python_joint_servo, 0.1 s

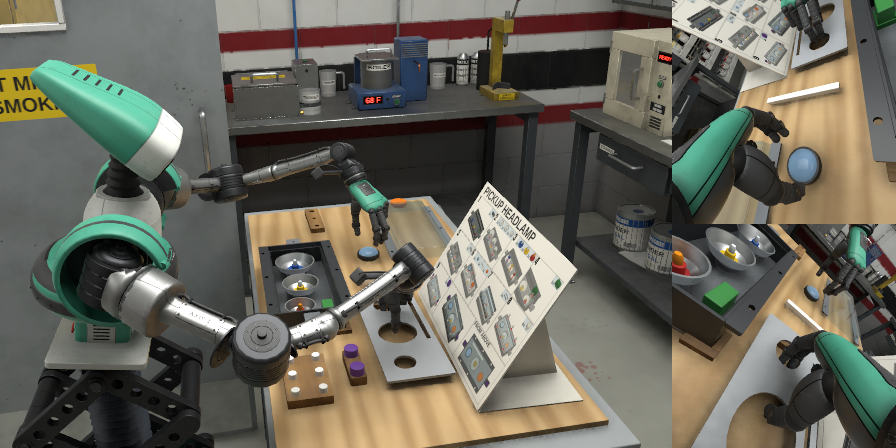R joints 76 34 -57 73 101 -79 -60, 579 -99 33, 1 9 -100, 0 100 9, 55, tips 15 11 124, 23 81 125, 7 82 125, -10 40 66, -22 39 60. L joints 73 48 -47 82 90 -78 -35, 597 227 75, 1 0 -100, -51 86 -1, 63, tips 15 -9 125, 23 -87 126, 6 -87 125, -10 -40 65, -22 -39 59. Torso joints 209. Base. Camera 293 -1270 773, 14 91 -40, 99 -16 -3
right.servo_j([1.322, 0.592, -0.994, 1.273, 1.763, -1.370, -1.043])
right.gripper.move(0.055)
right.move_thumb(0.015, 0.011, 0.124)
right.move_index(0.023, 0.081, 0.125)
right.move_middle(0.007, 0.082, 0.125)
right.move_ring(-0.010, 0.040, 0.066)
right.move_little(-0.022, 0.039, 0.060)
left.servo_j([1.267, 0.839, -0.814, 1.424, 1.562, -1.357, -0.613])
left.gripper.move(0.063)
left.move_thumb(0.015, -0.009, 0.125)
left.move_index(0.023, -0.087, 0.126)
left.move_middle(0.006, -0.087, 0.125)
left.move_ring(-0.010, -0.040, 0.065)
left.move_little(-0.022, -0.039, 0.059)
torso.move(0.209)
base.move(0.000, 0.000, 0.000)

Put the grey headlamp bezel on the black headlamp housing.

right.servo_j([1.322, 0.592, -0.994, 1.272, 1.763, -1.370, -1.044])
right.gripper.move(0.054)
right.move_thumb(0.015, 0.014, 0.124)
right.move_index(0.024, 0.079, 0.125)
right.move_middle(0.007, 0.079, 0.125)
right.move_ring(-0.010, 0.041, 0.066)
right.move_little(-0.021, 0.039, 0.059)
left.gripper.move(0.069)
left.move_thumb(0.015, -0.005, 0.125)
left.move_index(0.023, -0.089, 0.126)
left.move_middle(0.006, -0.089, 0.125)
left.move_ring(-0.010, -0.041, 0.065)
left.move_little(-0.021, -0.039, 0.059)
